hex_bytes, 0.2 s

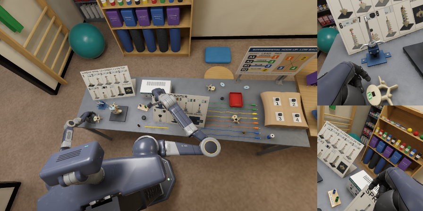R -157 961 471, -30 95 7, -31 -17 93, 30, tips 15 16 125, 15 78 126, 7 43 74, -10 40 66, -22 39 59. L -757 1270 464, 37 93 2, 7 0 -100, 43, tips 15 -7 124, 15 -86 126, 6 -43 74, -10 -41 66, -22 -39 60. Base. Camera 1305, -12 91 40, 99 14 0

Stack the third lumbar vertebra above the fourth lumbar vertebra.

800800800800800800AEF8008008008008008008008008008008008008008008007E07F58628008008008DE800800800800800800800800800800800800800800800800800800
